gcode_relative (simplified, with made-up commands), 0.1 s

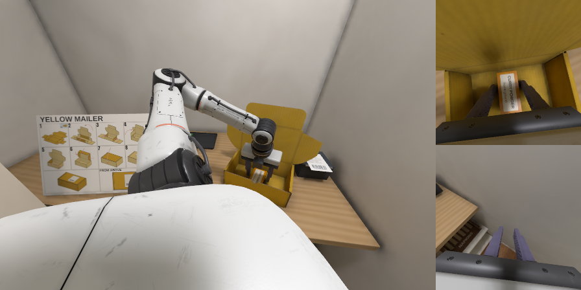R 425 -12 1002, 62 10 -78, 12 -99 -3, 30. L 335 497 870, 19 24 -95, 79 -61 0, 71. Base. Head 80 33. Camera 86 88 1314, 15 83 -54, 98 -18 0

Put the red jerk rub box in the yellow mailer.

T2 G91 G1 X0.1 Y0.0 Z7.8
